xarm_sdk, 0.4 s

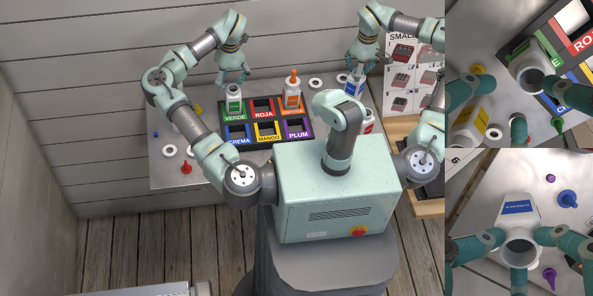R 539 -234 161, 0 0 -100, -13 99 0, 33, tips 0 -24 147, 22 13 146, -22 13 146. L 538 194 183, 2 4 -100, -17 -98 -4, 50, tips 0 33 146, 29 -16 147, -28 -16 146. Base. Camera -661 318 1497, 58 -5 -81, -11 -99 -2
right.set_servo_cartesian([538.8, -234.0, 161.2, 179.9, -0.1, -172.5])
right.set_gripper_position(198)
right.move_thumb(0.0, -23.5, 146.6)
right.move_index(21.6, 12.5, 146.3)
right.move_middle(-21.9, 12.7, 146.4)
left.set_servo_cartesian([538.2, 194.4, 182.8, -177.7, -0.8, -9.8])
left.set_gripper_position(297)
left.move_thumb(0.0, 33.3, 146.3)
left.move_index(28.9, -16.2, 146.6)
left.move_middle(-27.8, -15.7, 146.0)
base.move(0.0, 0.0, 0.0)

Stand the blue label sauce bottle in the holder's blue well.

right.set_servo_cartesian([498.5, -170.2, 218.5, 180.1, 0.1, -163.9])
right.set_gripper_position(98)
right.move_thumb(0.0, -7.5, 139.6)
right.move_index(1.6, 0.5, 136.3)
right.move_middle(-1.9, 0.7, 136.4)
left.set_servo_cartesian([575.9, 288.1, 202.1, -179.0, 0.0, -33.8])
left.set_gripper_position(304)
left.move_thumb(0.0, 33.1, 146.3)
left.move_index(29.7, -17.0, 146.6)
left.move_middle(-28.7, -16.1, 145.9)
base.move(0.0, 0.1, 0.0)
